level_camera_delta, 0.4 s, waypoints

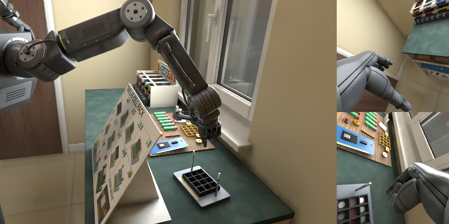R 143 371 654, 13 99 -4, 29 0 96, 0, tips 18 37 68, 15 39 104, 5 36 62, -8 34 56, -19 32 50. L -676 152 1160, 0 100 0, -28 0 -96, 81, tips 13 10 103, 18 -89 104, 3 -90 105, -11 -90 102, -24 -88 86. Base. Camera 500, 2 38 93, 100 -6 0

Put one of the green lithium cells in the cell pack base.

R510560470500511500500t501499501i500500501m500500500r500500501l500500500 L501500499500500500500 B500500500
